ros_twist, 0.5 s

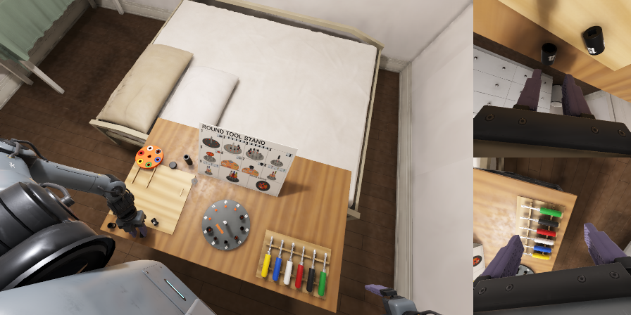R 300 -400 318, 0 0 -100, -71 -71 0, 94. L -41 376 68, -37 -35 -86, 69 -73 0, 34. Base. Camera 204 34 1012, 29 22 -93, 61 -79 0

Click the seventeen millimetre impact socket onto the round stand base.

right_twist: {linear: {x: 0.000, y: 0.000, z: 0.000}, angular: {x: 0.00, y: 0.00, z: 0.00}}
right_gripper: {position: 0.094}
left_twist: {linear: {x: -0.016, y: 0.019, z: -0.017}, angular: {x: -0.04, y: 0.05, z: 0.02}}
left_gripper: {position: 0.034}
cmd_vel: {linear: {x: 0.000, y: 0.000}, angular: {z: 0.000}}
